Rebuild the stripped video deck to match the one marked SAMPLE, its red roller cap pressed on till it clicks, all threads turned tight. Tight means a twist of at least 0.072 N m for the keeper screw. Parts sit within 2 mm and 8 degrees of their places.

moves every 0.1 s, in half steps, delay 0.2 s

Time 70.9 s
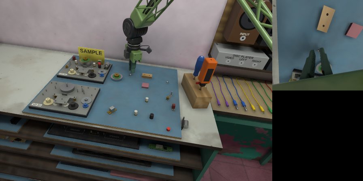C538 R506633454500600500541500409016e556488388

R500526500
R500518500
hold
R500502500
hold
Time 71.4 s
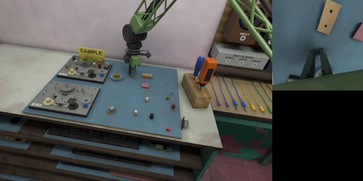C538 R506639454500600500541500409016e554492390

hold
R500502500500498500484
hold
hold
hold
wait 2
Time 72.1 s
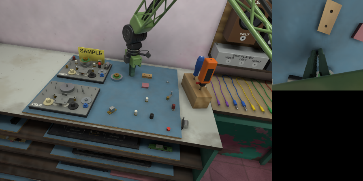C538 R506639454500600500542500409008e554492390

R500488500
R497468499503500501500
R485448490504496498500
R463440472503488489500
R442450456502482478500
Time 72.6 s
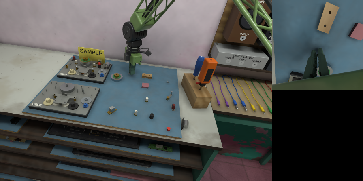C538 R506634454500600501543501409008e555490389

R431466446503478471500
R427482444503476467500
R424490443506478465500
R424494443511480465500
R425496445514480463500
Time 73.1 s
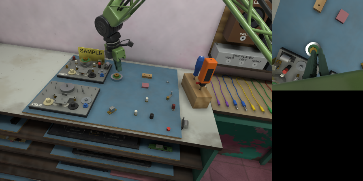C538 R489624440522597506558492419008e541488375

R423496446517482464500
R422496447521484464500
R423494448524486464500
R421494449528486467500
R421492449533486469500
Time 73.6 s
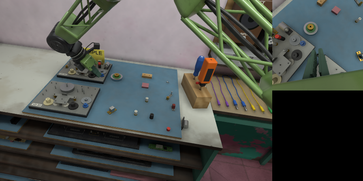C538 R467622425551582527567483428008e517501358

R418490448536488470500
R418490448538490473500
R418490448541492476500
R416492449543492479500
R417498451543494484500
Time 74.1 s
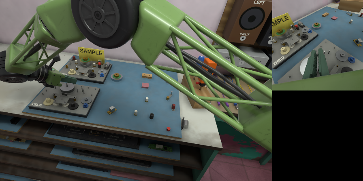C538 R445619410565552555570487430008e495521339

R438508460537496489500
R468526478521496493500
R491528496507498496500
R498514501501500497500
hold
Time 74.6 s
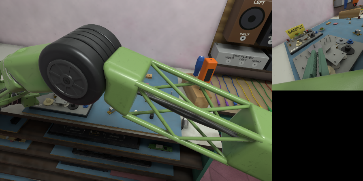C538 R429621400567526570572500431008e481544325

hold
hold
R503504501
R503506501
R500506500
R500506500
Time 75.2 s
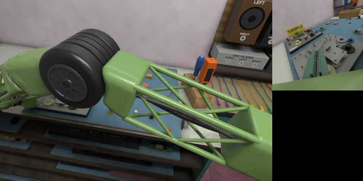C538 R429622400567525570572500431008e481547326

R500506500
R500506500
R500506500
R500506500
R500504500
